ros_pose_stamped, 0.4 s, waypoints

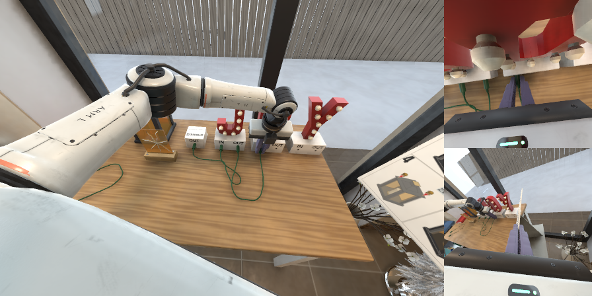R 461 -522 302, 54 68 -50, 47 -73 -49, 3. L 570 29 36, 22 7 -97, 29 -96 -1, 12. Base. Head 21 48. Camera 142 29 490, 62 24 -74, 37 -93 0
right_pose: {position: {x: 0.4607, y: -0.5219, z: 0.3021}, orientation: {x: -0.855, y: -0.126, z: -0.368, w: 0.342}}
right_gripper: {position: 0.0027}
left_pose: {position: {x: 0.5698, y: 0.0293, z: 0.0357}, orientation: {x: -0.982, y: -0.145, z: -0.115, w: 0.021}}
left_gripper: {position: 0.0124}
base: {forward: 0.0000, left: 0.0000, turn_left: 0.000}
head: {pan: 0.375, tilt: 0.839}

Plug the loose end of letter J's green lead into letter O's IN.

right_pose: {position: {x: 0.4617, y: -0.5217, z: 0.3021}, orientation: {x: -0.855, y: -0.126, z: -0.365, w: 0.346}}
right_gripper: {position: 0.0002}
left_pose: {position: {x: 0.5666, y: 0.0282, z: 0.0364}, orientation: {x: -0.981, y: -0.145, z: -0.128, w: 0.020}}
left_gripper: {position: 0.0004}
base: {forward: -0.0003, left: 0.0001, turn_left: 0.000}
head: {pan: 0.366, tilt: 0.839}
